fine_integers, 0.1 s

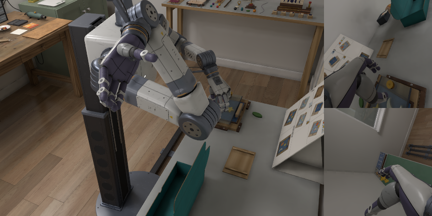R 301 -533 644, 66 -75 5, -62 -58 -53, 96, tips 15 -12 123, 21 106 124, 4 106 125, -13 107 122, -28 104 102. L 393 174 107, 16 -3 -99, -66 75 -13, 65, tips 15 -7 124, 24 -87 125, 6 -87 126, -10 -40 66, -21 -40 59. Base. Camera 524 -985 940, -27 76 -59, 95 31 -3
30052,-53328,64445,15501,-13145,21138,9600,1495,-1203,12307,2111,10564,12424,395,10632,12533,-1255,10668,12163,-2812,10436,10223,39258,17363,10674,-10678,28039,-1229,6495,1516,-675,12411,2383,-8654,12532,615,-8686,12559,-971,-4045,6562,-2099,-3957,5920,0,0,0

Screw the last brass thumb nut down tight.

30096,-53342,64431,15502,-13149,21134,9600,1492,-1200,12307,2112,10562,12425,393,10631,12533,-1256,10666,12164,-2813,10435,10223,39248,17310,11894,-12579,26452,-2098,6494,1523,-726,12411,2380,-8656,12531,612,-8638,12560,-974,-4045,6577,-2148,-3954,5861,-8,-21,2
